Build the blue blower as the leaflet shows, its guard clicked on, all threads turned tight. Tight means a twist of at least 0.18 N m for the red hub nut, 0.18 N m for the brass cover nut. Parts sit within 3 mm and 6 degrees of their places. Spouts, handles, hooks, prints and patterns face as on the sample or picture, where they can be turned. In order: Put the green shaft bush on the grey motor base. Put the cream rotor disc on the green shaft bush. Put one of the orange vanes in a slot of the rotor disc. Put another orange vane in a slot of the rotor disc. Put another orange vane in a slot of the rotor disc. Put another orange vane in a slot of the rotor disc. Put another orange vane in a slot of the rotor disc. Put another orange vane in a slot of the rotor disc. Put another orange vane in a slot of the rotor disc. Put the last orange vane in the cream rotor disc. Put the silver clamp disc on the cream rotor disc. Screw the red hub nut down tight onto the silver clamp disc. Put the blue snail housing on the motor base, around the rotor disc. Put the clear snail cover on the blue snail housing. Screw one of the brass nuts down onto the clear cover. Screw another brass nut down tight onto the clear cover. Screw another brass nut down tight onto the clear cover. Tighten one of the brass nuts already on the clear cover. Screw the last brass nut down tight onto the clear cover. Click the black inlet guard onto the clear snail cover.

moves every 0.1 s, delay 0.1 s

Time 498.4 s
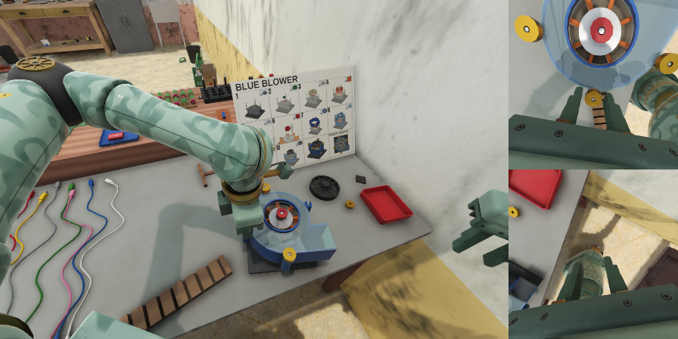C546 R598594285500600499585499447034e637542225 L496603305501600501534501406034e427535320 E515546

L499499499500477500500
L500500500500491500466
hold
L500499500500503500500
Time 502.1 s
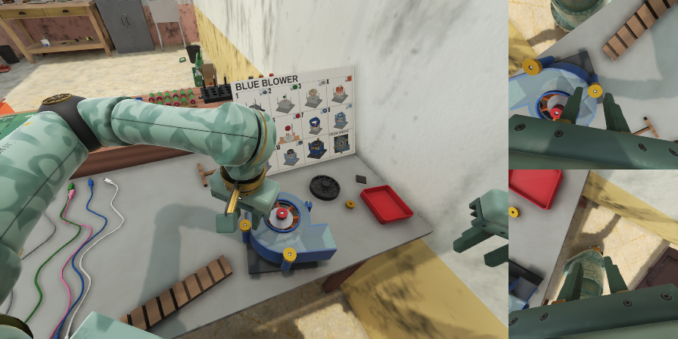C546 R598593285500600499585499447034e637541225 L497595304501600501408500538034e426549320 E515546

L517492488499455500500
L518495487499450500500
L519497486500448500500e523478501
L519499486500448500500
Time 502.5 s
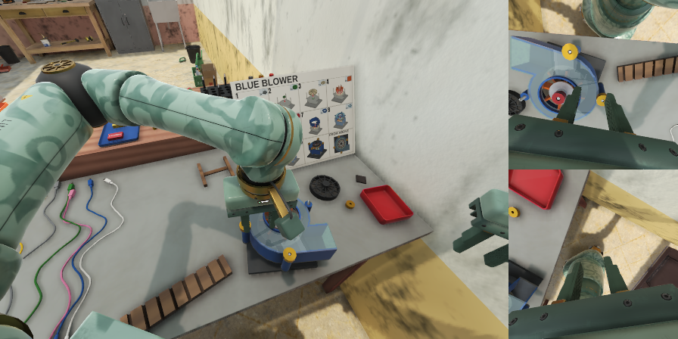C546 R598594285500600499585499447034e637541225 L504592299501600500404501472039e434537322 E515546

L519500486500448500500
L518501486500449500500
L518502486500449499500
L516502488500454499500
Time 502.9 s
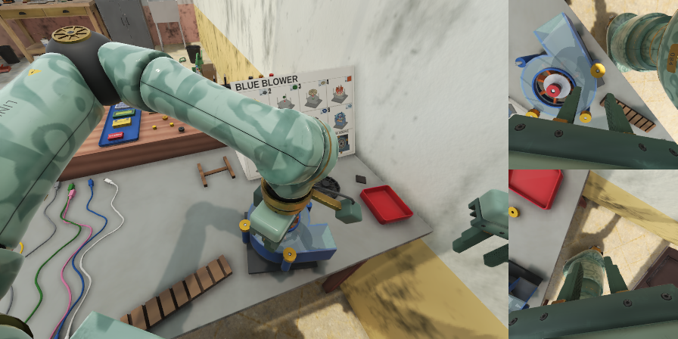C546 R598594285500600499585499447034e637541225 L513593293500600501452501412039e446527321 E515546

L513502490500463500500e519489495
L509502493500474500500e512494497
L505502496500484499500
L502500498
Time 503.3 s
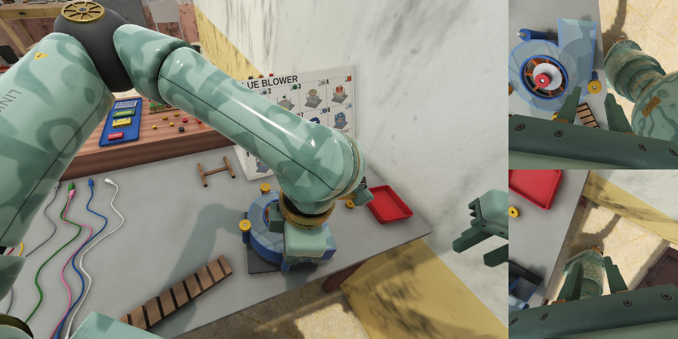C546 R598594285500600499585499447034e637542225 L518594289501600501500501400039e454522319 E515546

L500500499500499500500
hold
hold
L500507499
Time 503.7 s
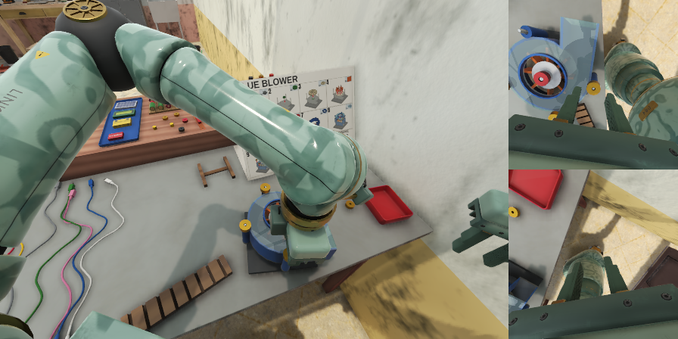C546 R598594285500600499585499447034e637542225 L519594289501600501503501400039e455521318 E515546

L499515499
L499518500
L500516500
L500511500
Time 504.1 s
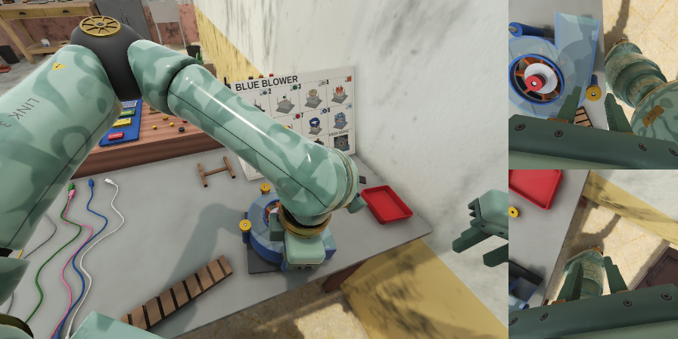C546 R598594285500600499585499447034e637542225 L518600289501600501503501400039e456525319 E515546

L500507499
hold
hold
L499500500499500500461
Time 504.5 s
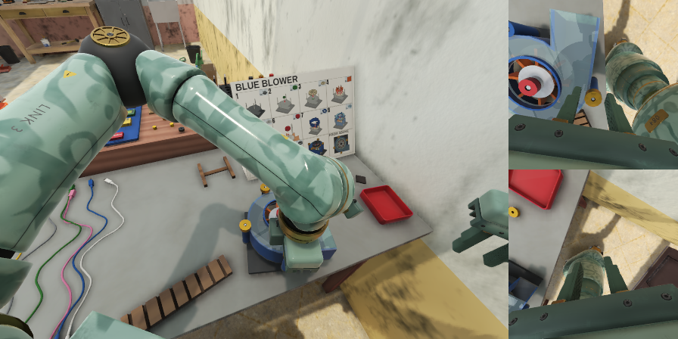C546 R598594285500600499585499447034e637542225 L519603289501600501503501400039e457527320 E515546

hold
hold
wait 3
L500500500500514500500
L500500500500530500500
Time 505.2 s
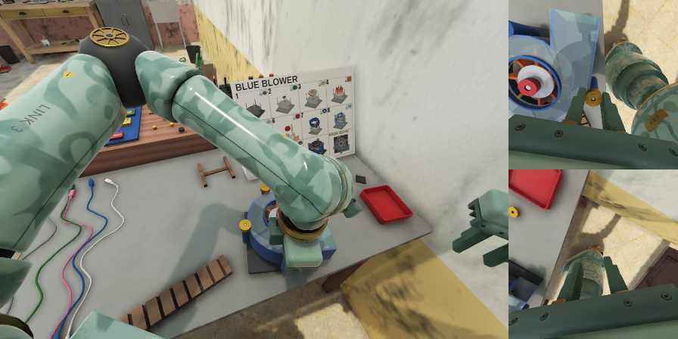C546 R598594286500600499585499447034e637542225 L518603289501600500503500400025e456528320 E515546

L500500500500542500500
L500500500500549500500
L500500500500551500500
L500500500500552500500e496522503
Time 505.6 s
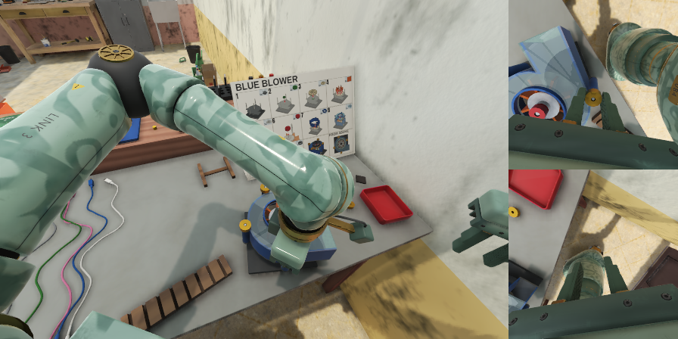C546 R598594285500600499585499447034e637542225 L518603289501600500446501416025e455533321 E515546

L500500500500553500500
L500500500500553500500
L500500500500552500500
L500500500500552500500
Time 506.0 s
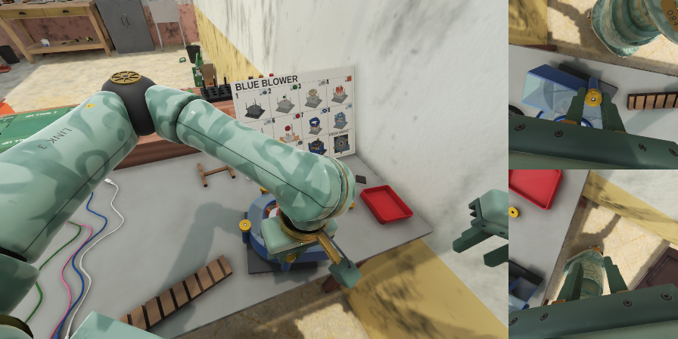C546 R598594285500600499585500447034e637541225 L518603289500600501402501480025e454542321 E515546

L500500500500552500500e498522499
L500500500500552500500
L500500500500552500500
L500500500500552500500
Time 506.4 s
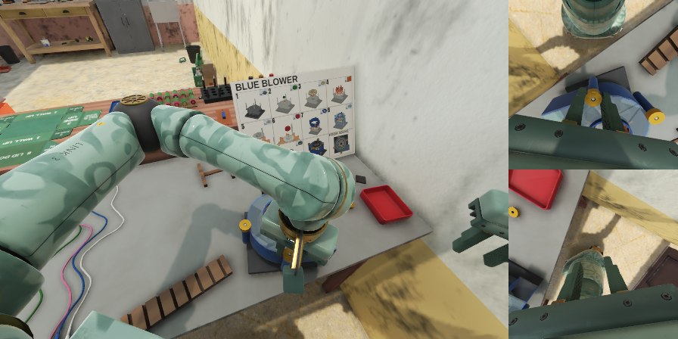C546 R598594285500600499585500447034e637542225 L518603289500600501417500556025e454551321 E515546

L499500500500552500500e500522497
L499500500500551500500
L500500500500545500500
L500500500500536500500
